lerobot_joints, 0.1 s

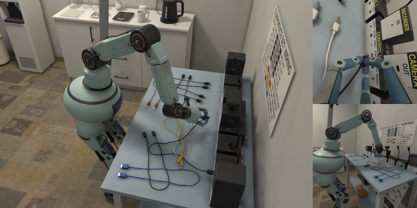R joints 23 47 104 -84 -53 88, 573 -48 75, 58 59 -56, 81 -42 41, 7, tips 0 -13 145, 5 3 142, -12 10 146. Torso joints 286. Base. Camera 596 -1158 1027, -20 76 -62, 97 25 0
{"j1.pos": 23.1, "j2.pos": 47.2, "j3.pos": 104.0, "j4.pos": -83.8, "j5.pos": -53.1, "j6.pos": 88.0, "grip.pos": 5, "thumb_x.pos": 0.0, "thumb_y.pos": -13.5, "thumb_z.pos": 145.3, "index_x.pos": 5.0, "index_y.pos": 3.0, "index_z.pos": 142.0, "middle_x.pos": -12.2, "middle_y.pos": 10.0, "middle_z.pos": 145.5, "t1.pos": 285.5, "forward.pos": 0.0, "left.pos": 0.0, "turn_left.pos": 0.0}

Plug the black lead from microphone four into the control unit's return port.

{"j1.pos": 21.7, "j2.pos": 43.7, "j3.pos": 112.9, "j4.pos": -67.1, "j5.pos": -50.9, "j6.pos": 80.6, "grip.pos": 0, "thumb_x.pos": 0.0, "thumb_y.pos": -1.8, "thumb_z.pos": 139.5, "index_x.pos": 0.6, "index_y.pos": 0.4, "index_z.pos": 139.5, "middle_x.pos": -0.3, "middle_y.pos": -3.5, "middle_z.pos": 136.7, "t1.pos": 285.5, "forward.pos": 0.0, "left.pos": 0.0, "turn_left.pos": 0.0}
